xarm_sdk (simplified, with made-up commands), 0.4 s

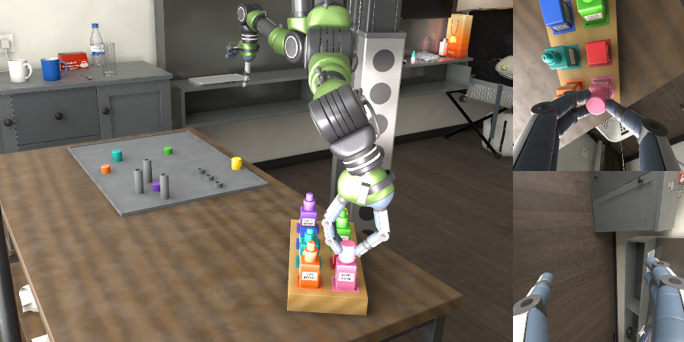R 224 -539 156, 26 -58 -77, 31 -71 63, 126, tips 0 -75 146, 12 74 147, -12 74 147. L 158 808 112, 14 -7 -99, -91 40 -15, 17, tips 0 17 144, 12 -18 146, -12 -17 146. Base. Camera 430 1627 574, -12 -92 -36, -99 12 2
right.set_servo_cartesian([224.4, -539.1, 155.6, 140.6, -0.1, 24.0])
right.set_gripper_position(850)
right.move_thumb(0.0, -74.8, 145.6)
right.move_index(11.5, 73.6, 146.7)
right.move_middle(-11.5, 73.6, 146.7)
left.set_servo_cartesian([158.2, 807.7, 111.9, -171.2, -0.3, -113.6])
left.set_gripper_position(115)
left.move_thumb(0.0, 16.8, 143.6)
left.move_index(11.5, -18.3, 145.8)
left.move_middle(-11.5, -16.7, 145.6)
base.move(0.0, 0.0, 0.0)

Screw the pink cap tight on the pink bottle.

right.set_servo_cartesian([224.3, -539.1, 155.6, 140.7, -0.1, 24.0])
left.set_servo_cartesian([158.8, 809.8, 110.3, -172.1, 0.1, -166.7])
left.set_gripper_position(14)
left.move_thumb(0.0, -3.2, 135.6)
left.move_index(11.5, 1.4, 137.8)
left.move_middle(-11.5, 0.3, 138.5)
base.move(-0.1, 0.0, 0.0)
